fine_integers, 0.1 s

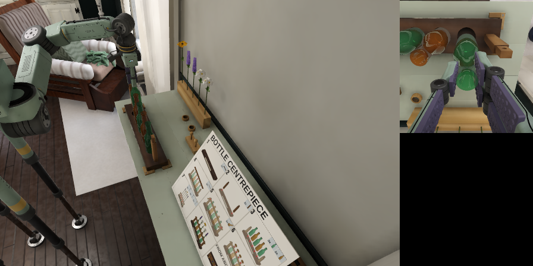R 616 171 215, 1 0 -100, -1 100 0, 20. Base. Camera 489 -748 781, 34 63 -70, 91 -41 6
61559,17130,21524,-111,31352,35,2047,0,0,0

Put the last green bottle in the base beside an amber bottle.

60705,17024,20323,-106,31412,-14,1078,-1,3,0
